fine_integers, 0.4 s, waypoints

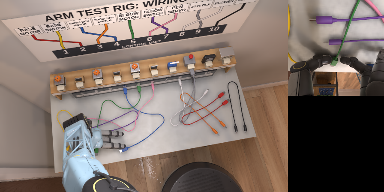R 518 521 5, -21 -4 -98, -3 -100 5, 23, tips 0 -24 158, 30 125 157, 0 22 160, -30 124 158. Base. Camera 362 338 1157, 28 -8 -96, -27 -96 0
51794,52067,531,30765,-605,-3223,2287,0,-2427,15761,3034,12514,15662,0,2190,15986,-3034,12381,15786,0,0,0

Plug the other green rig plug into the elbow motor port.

51766,52097,481,30761,-604,-3221,1094,0,-1927,15761,3034,12480,15705,0,1485,15980,-3034,12460,15753,2,0,1
